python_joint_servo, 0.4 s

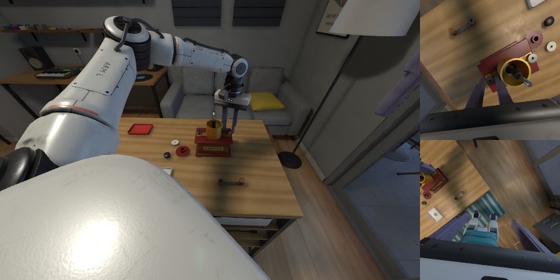R joints 153 10 -116 76 -28 99 -125, 370 -40 435, 0 0 -100, 0 -100 0, 128. L joints -60 133 46 79 114 -75 -134, 528 369 124, 0 0 -100, -42 91 0, 30. Torso joints 392. Base. Head 47 42. Camera 127 61 508, 51 54 -67, 73 -68 0
right.servo_j([2.679, 0.170, -2.032, 1.319, -0.492, 1.731, -2.175])
right.gripper.move(0.128)
left.servo_j([-1.051, 2.324, 0.809, 1.383, 1.992, -1.302, -2.330])
left.gripper.move(0.030)
torso.move(0.392)
base.move(0.000, 0.000, 0.000)
head.move(0.821, 0.732)

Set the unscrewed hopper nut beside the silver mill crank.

left.servo_j([-1.058, 2.312, 0.828, 1.388, 1.978, -1.309, -2.523])
left.gripper.move(0.000)
